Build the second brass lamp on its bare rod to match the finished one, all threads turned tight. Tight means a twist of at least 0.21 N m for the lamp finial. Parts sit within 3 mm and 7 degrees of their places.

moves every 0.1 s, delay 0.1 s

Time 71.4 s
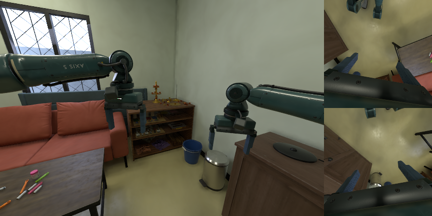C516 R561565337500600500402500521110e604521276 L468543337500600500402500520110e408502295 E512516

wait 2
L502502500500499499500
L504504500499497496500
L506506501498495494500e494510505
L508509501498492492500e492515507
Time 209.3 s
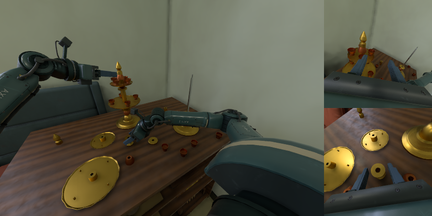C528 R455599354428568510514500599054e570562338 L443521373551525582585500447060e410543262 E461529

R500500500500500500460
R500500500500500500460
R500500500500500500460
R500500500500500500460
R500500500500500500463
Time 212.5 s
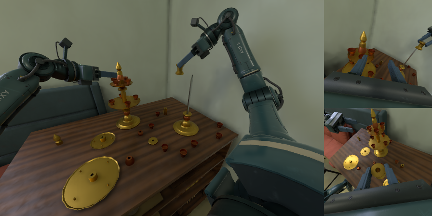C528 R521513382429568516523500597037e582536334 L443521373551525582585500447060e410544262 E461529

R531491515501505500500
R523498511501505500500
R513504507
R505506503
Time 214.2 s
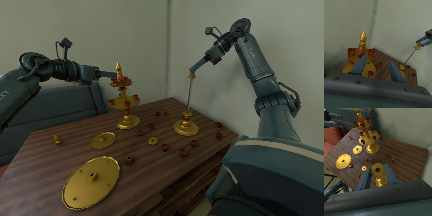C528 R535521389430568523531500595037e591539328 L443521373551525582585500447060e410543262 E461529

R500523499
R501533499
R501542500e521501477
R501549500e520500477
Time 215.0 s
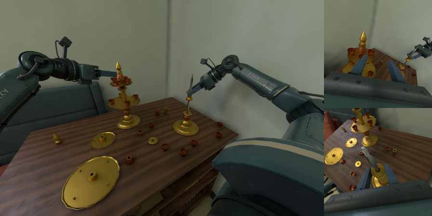C528 R535552389430568523531500595037e605539312 L443521373551525582585500447060e410543262 E461529

R501536500
R501526500
R501520500
R501513500
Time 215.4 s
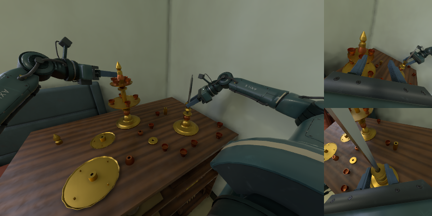C528 R535568389430568523531500595037e607538309 L443521373551525582585500447060e410543262 E461529

R501509500
R501504500
hold
R500502500
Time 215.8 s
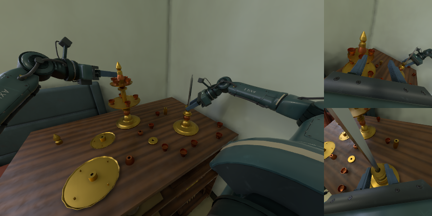C528 R535572389430568523531500595037e607538309 L443521373551525582585500447060e410543262 E461529

hold
R500502500500500499512
hold
R500500500500500500500
R502494499
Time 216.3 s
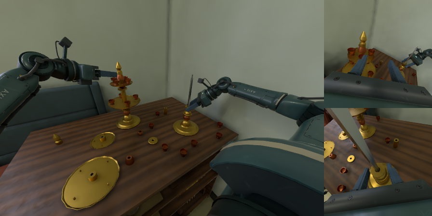C528 R536572389430568523531500595049e607538309 L443521373551525582585500447060e410543262 E461529

R505489498
R512484496
R519481492
R520481482500499500500
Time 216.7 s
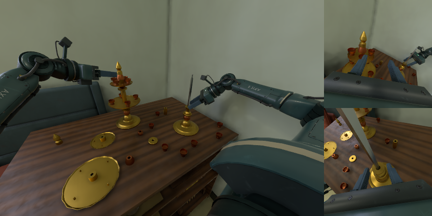C528 R539567388430568523531500595049e608538307 L443521373551525582585500447060e410543262 E461529

R514483471500498500495
R495492461500496500500
R476501457500495500500e509500478
R466506455499494500500e507500482
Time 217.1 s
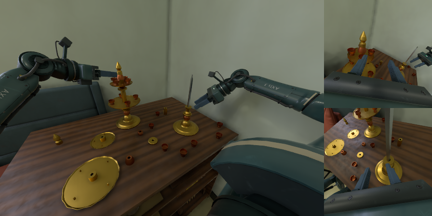C528 R541562375430568520527499596044e613535298 L443521373551524582585500447060e410543262 E461529

R465506454499494500500e505497485
R464506456500493500500e502497492
R461507458500493501500e500499498
R458508461499492501500
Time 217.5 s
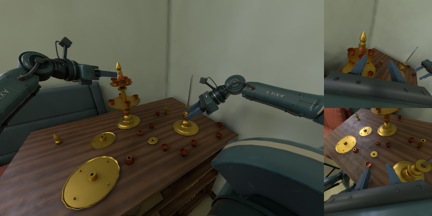C528 R526565355428568514518499598044e615535292 L443521373551525582585500447060e410543262 E461529

R456509463499491500500 L500500500
R453510466500490500500
R452511470500489500500
R450512474500488500500
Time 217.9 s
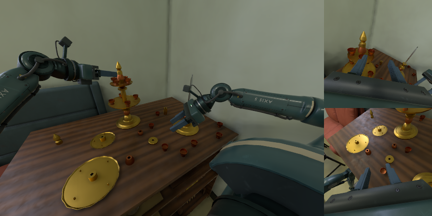C528 R507569340427568504505500600044e613534298 L443521373551525582585500447060e410543262 E461529

R449512477500488500500
R448512478500488500500
R448512480500488500500
R448513480500488500500e453525546
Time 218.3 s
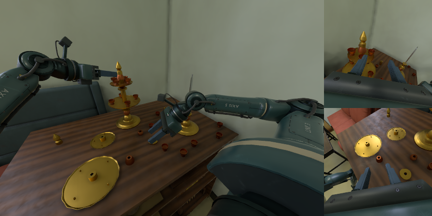C528 R485574330428568491487500599044e601541319 L443521373551525582585500447060e410543262 E461529

R448513480500487500500e448522541
R448513480500487500500e445521535
R449513480500488500500e442518529
R449514480500488500500e441517523
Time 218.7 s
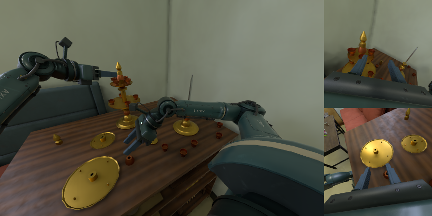C528 R463580321431568477469501595044e578551336 L443521373551525582585500447060e410543262 E461529

R449513481500488500500
R453514482500489500500
R461516484501491500500
R472519488501494501500
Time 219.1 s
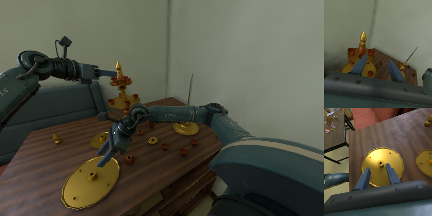C528 R442585313436569465453501588044e553558344 L443520373551525582585500447060e410543262 E461529

R482521492500496501500
R491517496
R496511499500500500500
R498505500
